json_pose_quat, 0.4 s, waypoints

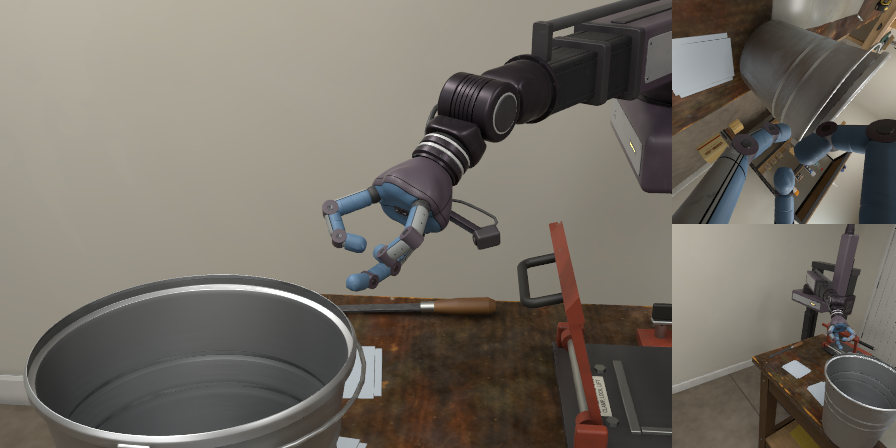R 508 648 235, 49 66 -57, 34 46 82, 10, tips 0 0 146, 16 10 108, -17 10 108. Camera 397 1508 647, 14 -92 -38, -99 -14 -3
{"arm": {"position": [0.508, 0.648, 0.235], "rotation": [0.147, 0.278, 0.841, 0.440], "gripper": 0.010, "thumb": [0.000, 0.000, 0.146], "index": [0.016, 0.010, 0.108], "middle": [-0.017, 0.010, 0.108]}}

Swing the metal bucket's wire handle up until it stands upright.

{"arm": {"position": [0.513, 0.675, 0.230], "rotation": [0.137, 0.274, 0.849, 0.431], "index": [0.017, 0.010, 0.109]}}
